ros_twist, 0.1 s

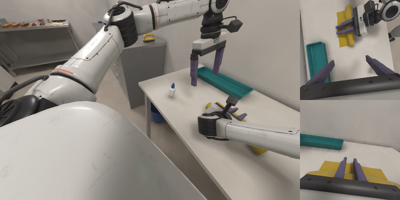R 615 4 27, 92 -24 -31, -25 -97 0, 26. L 589 195 136, 9 -23 -97, -97 22 -14, 128. Base. Camera 122 61 387, 48 53 -70, 75 -67 0

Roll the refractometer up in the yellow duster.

right_twist: {linear: {x: 0.067, y: -0.019, z: -0.010}, angular: {x: 0.00, y: 0.00, z: 0.00}}
right_gripper: {position: 0.026}
left_twist: {linear: {x: 0.000, y: 0.000, z: 0.000}, angular: {x: 0.00, y: 0.00, z: 0.00}}
left_gripper: {position: 0.128}
cmd_vel: {linear: {x: 0.000, y: 0.000}, angular: {z: 0.00}}
